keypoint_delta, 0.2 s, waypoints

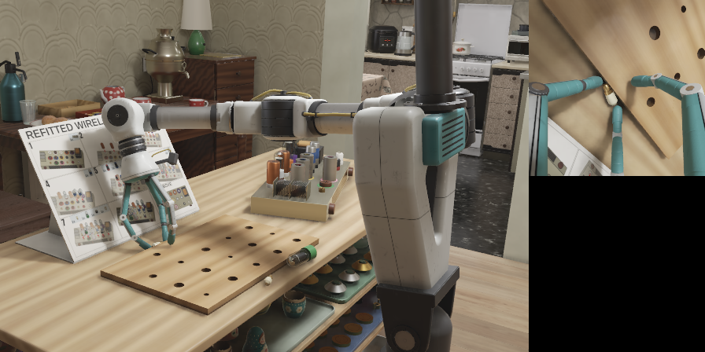R -213 529 1290, 32 91 -25, -17 -20 -96, 47, tips 0 -30 200, 26 15 200, -26 16 200. Base. Camera 548, 1 28 96, 100 -3 0

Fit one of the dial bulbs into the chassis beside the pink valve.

R500503499499499490503503510t500505500i496497500m505497500 B500500500
